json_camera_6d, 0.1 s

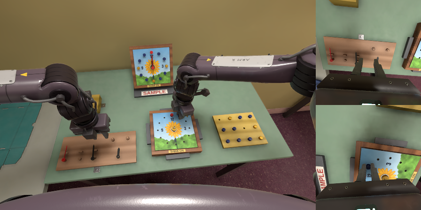R 101 46 706, 0 55 83, 31 79 -53, 13. L -216 116 580, 0 55 83, 99 -9 5, 32. Base. Head 0 56. Camera 658, 0 -56 -83
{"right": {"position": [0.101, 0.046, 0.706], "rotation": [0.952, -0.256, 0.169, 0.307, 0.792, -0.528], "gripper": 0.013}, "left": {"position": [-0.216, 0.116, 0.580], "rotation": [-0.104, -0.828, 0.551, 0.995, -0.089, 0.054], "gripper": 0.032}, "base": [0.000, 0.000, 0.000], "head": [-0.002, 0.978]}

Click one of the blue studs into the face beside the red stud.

{"right": {"position": [0.102, 0.052, 0.714], "rotation": [0.952, -0.255, 0.170, 0.306, 0.791, -0.529], "gripper": 0.000}, "left": {"position": [-0.216, 0.116, 0.580], "rotation": [-0.104, -0.828, 0.551, 0.995, -0.088, 0.055], "gripper": 0.032}, "base": [0.000, 0.000, 0.000], "head": [-0.001, 0.978]}
